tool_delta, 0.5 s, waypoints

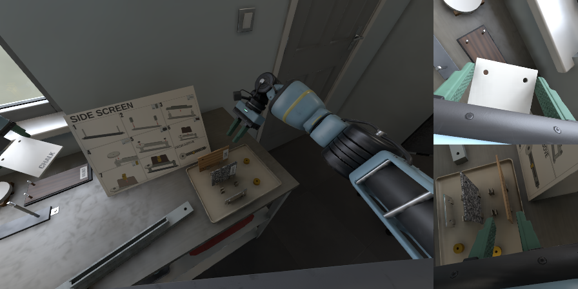R 61 420 439, -53 80 -29, -48 1 88, 32. L -570 331 294, -36 86 35, 26 -27 93, 90. Base. Head -4 47. Camera 559, 0 73 69, 100 0 0

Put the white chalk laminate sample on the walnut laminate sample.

R500500500500500500500 L498462624548510450487 B500500500
